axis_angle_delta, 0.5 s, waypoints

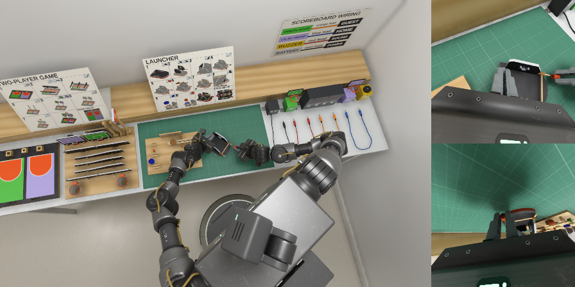R 379 -271 27, 60 13 -79, -23 97 -1, 11. L 514 -211 40, 17 -70 -69, -97 -24 0, 4. Base. Camera 177 57 1385, 21 -19 -96, -67 -74 0

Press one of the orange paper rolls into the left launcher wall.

right position: 0.7 0.0 0.0; rotation: 0.71 0.29 0.64 1.4; gripper: 0.0
left position: 0.0 0.0 0.0; gripper: 0.0
base: 0.0 0.0 0.0
